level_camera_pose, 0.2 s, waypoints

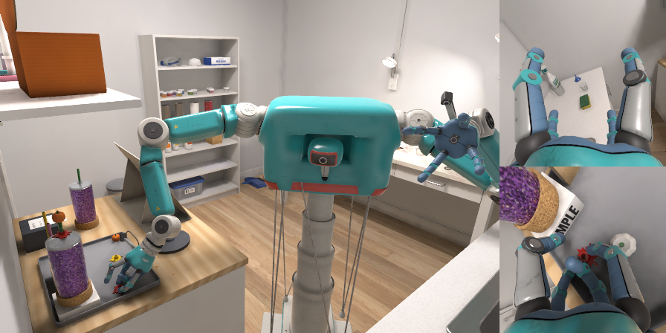R -372 653 781, -61 73 -31, 65 69 34, 10, tips 0 -41 123, 17 0 123, 0 -18 95, -17 0 123. L 375 185 613, -71 7 -70, -67 -34 66, 126, tips 0 73 123, 73 0 123, 0 -73 123, -73 0 123. Base. Camera 674, 0 34 94, 100 -1 0
R407663445439573469565569534010t500500500i500500500m500500500r500500500 L594546403429507430433466566126t500500500i500500500m500500500r500500500 B500500500

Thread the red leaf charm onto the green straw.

R407664445439573469565569534010m500500497
